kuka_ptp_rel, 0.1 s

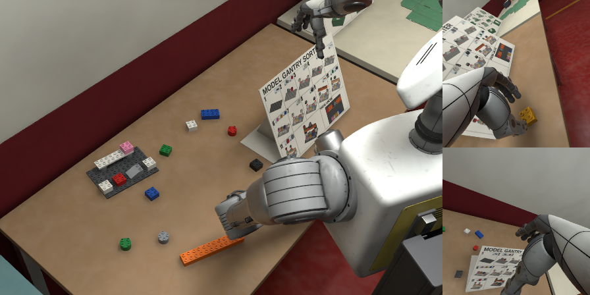R joints 92 50 -58 110 -110 97 -103, 560 -56 500, 0 0 -100, 100 0 0, 104, tips 9 -10 133, 25 112 135, 7 113 135, -11 113 131. L joints 29 6 -73 97 0 -74 52, 463 -158 65, 0 1 -100, -83 56 0, 45, tips 14 -20 134, 25 -81 135, 7 -81 135, -11 -43 71. Torso joints 931. Base. Camera -386 624 1306, 61 -30 -74, -37 -93 7

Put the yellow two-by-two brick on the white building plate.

L: PTP_REL {A1 -0.08, A2 -0.02, A3 -0.05, A4 -0.22, A5 -0.09, A6 0.23, A7 0.03}
